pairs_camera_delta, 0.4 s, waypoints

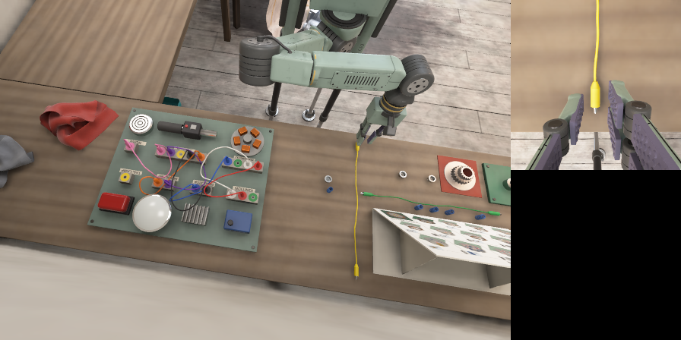R 352 -102 800, -6 48 87, -99 -16 2, 23. Base. Camera 772, 4 -35 -94

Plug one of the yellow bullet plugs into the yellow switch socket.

position x=-2 y=+26 z=+48 rotation rx=+10.0 ry=+1.7 rz=-0.2 | base forward=+0 left=+0 turn_left=+0.0
